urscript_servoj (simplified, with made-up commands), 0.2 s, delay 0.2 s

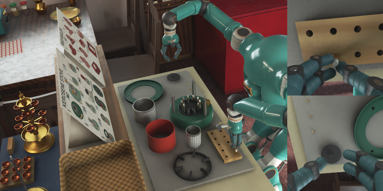R joints 115 104 -69 112 109 -98 41, 437 -377 200, 0 -1 -100, 100 -7 0, 25, tips 0 -22 146, 12 20 147, -12 20 147. L joints 128 88 -103 141 -86 71 -21, 354 224 60, -1 0 -100, -15 -99 0, 0, tips 0 9 145, 12 -10 147, -12 -6 145. Torso joints 357. Base. Camera 929 1283 1245, -15 -79 -60, -96 26 -11
right: servoj([1.9990, 1.8111, -1.2017, 1.9588, 1.8992, -1.7039, 0.7206])
right: rq_move(204)
right: set_thumb([0.000, -0.022, 0.146])
right: set_index([0.012, 0.020, 0.147])
right: set_middle([-0.012, 0.020, 0.147])
left: servoj([2.2417, 1.5388, -1.7919, 2.4649, -1.5041, 1.2380, -0.3692])
left: rq_move(255)
left: set_thumb([0.000, 0.009, 0.145])
left: set_index([0.012, -0.010, 0.147])
left: set_middle([-0.012, -0.006, 0.145])
set_torso([0.357])
set_base([0.000, 0.000, 0.0000])

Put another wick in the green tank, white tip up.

right: servoj([2.0018, 1.8121, -1.1995, 1.9575, 1.9006, -1.7072, 0.7199])
left: servoj([2.3993, 1.5546, -1.7447, 2.4362, -1.3111, 1.3362, -0.4008])
left: set_thumb([0.000, 0.005, 0.143])
left: set_index([0.012, -0.004, 0.145])
left: set_middle([-0.012, -0.005, 0.145])
set_torso([0.356])
